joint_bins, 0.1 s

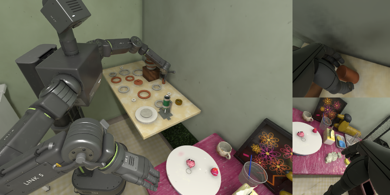R joints -60 76 87 122 86 -81 18, 384 -442 1147, 0 0 -100, 100 0 0, 81, tips 13 -10 103, 18 89 104, 3 90 105, -11 90 102, -24 88 86. L joints 82 52 -122 62 64 -65 118, 531 533 827, 0 0 -100, 0 -100 0, 44, tips 13 -11 105, 18 -68 105, 3 -68 105, -10 -68 102, -24 -69 92. Torso joints 756. Base. Camera 411 -611 1574, -3 76 -65, 100 5 2

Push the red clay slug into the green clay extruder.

128 128 128 128 128 128 128 255 128 128 128 128 128 128 128 128 128 128 128 128 128 128 128 128 128 128 128 128 128 128 128 128 126 128 128 131 128 128 130 128 128 130 128 128 130 128 128 128 128 128
